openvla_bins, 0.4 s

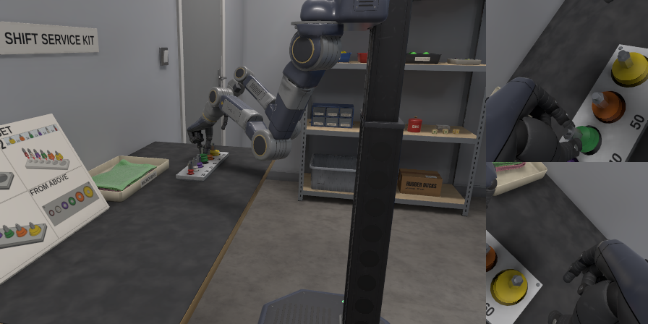R -111 -147 1638, -1 96 28, -100 -1 0, 24, tips 15 19 124, 16 74 125, 6 43 74, -10 40 66, -22 39 60. L -152 -48 1484, -1 96 29, 75 20 -63, 4, tips 16 -32 124, 16 -57 125, 7 -46 63, -10 -42 56, -22 -42 50. Base. Camera 448, 1 -96 -28

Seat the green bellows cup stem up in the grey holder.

128 128 127 128 128 128 66 128 128 128 128 128 128 128 128 128 128 128 128 128 128 128 128 130 129 128 128 128 0 128 128 128 128 128 128 128 128 128 128 128 128 128 128 128 128 128 128
